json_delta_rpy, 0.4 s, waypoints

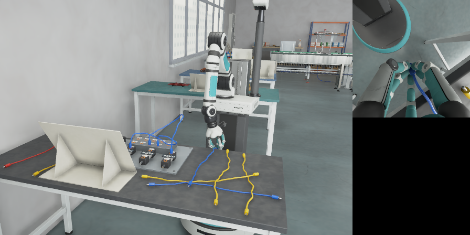R 350 65 797, -14 22 -96, 98 16 -11, 21, tips 0 -17 146, 13 -4 147, 12 15 148, -12 15 147, -13 -4 147. Base. Camera 1997 541 1499, -87 -40 -29, -42 91 1

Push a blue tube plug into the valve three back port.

{"arm": {"grip": 0.00, "thumb": {"thumb_x": 0.0, "thumb_y": 21.4, "thumb_z": -12.9}, "index": {"index_x": -30.3, "index_y": 9.6, "index_z": -24.0}, "middle": {"middle_x": -19.5, "middle_y": -26.3, "middle_z": -22.7}, "ring": {"ring_x": 19.4, "ring_y": -25.4, "ring_z": -21.3}, "little": {"little_x": 30.1, "little_y": 9.6, "little_z": -24.0}}, "base": {"forward": -0.2, "left": 0.1, "turn_left": 0.0}}
